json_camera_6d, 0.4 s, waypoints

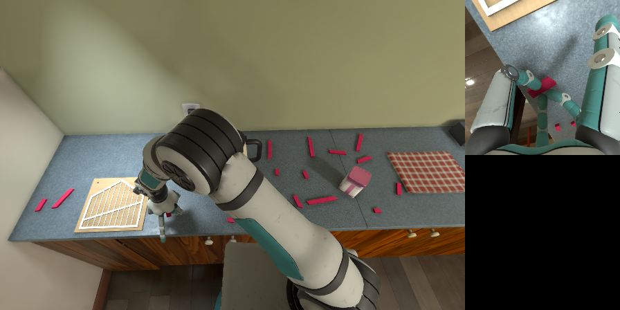R -251 219 875, -2 55 83, 95 -24 18, 17, tips 0 -17 133, 107 -34 134, 10 13 132, -9 13 133, -107 -34 134. Base. Camera 904, 0 -59 -81
{"arm": {"position": [-0.251, 0.219, 0.875], "rotation": [-0.298, -0.799, 0.522, 0.954, -0.239, 0.179], "gripper": 0.017, "thumb": [0.000, -0.017, 0.133], "index": [0.107, -0.034, 0.134], "middle": [0.010, 0.013, 0.132], "ring": [-0.009, 0.013, 0.133], "little": [-0.107, -0.034, 0.134]}, "base": [0.000, 0.000, 0.000]}

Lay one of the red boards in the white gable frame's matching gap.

{"arm": {"position": [-0.251, 0.219, 0.875], "rotation": [-0.298, -0.799, 0.522, 0.954, -0.239, 0.180], "gripper": 0.015, "thumb": [0.000, -0.016, 0.132], "index": [0.107, -0.034, 0.134], "middle": [0.009, 0.013, 0.132], "ring": [-0.010, 0.012, 0.133], "little": [-0.107, -0.034, 0.134]}, "base": [-0.008, 0.080, 0.000]}
